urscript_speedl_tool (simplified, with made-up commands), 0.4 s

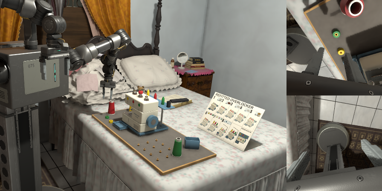R -357 306 1175, 0 100 0, -56 0 -83, 110. L -224 665 1985, -1 99 -16, 100 0 -5, 43. Base. Camera 1529, 2 30 95, 100 -7 0

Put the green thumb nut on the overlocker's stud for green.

right: speedl(in_tool([0.000, 0.000, 0.000, 0.00, 0.00, 0.00]), a=5)
right: rq_move(0)
left: speedl(in_tool([0.024, 0.002, 0.189, -0.09, -0.02, -0.55]), a=5)
left: rq_move(156)
set_base([0.000, 0.000, 0.000])
